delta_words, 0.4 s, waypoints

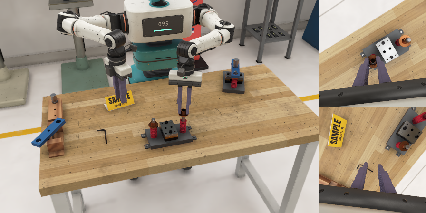R -171 788 1131, 0 100 0, 60 0 -80, 31. L 87 841 1109, -3 98 -19, -99 0 14, 21. Base. Camera 976, -1 59 80, 100 1 0

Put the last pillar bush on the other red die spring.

L right 1 down 23 away 1 close 6 B500500500
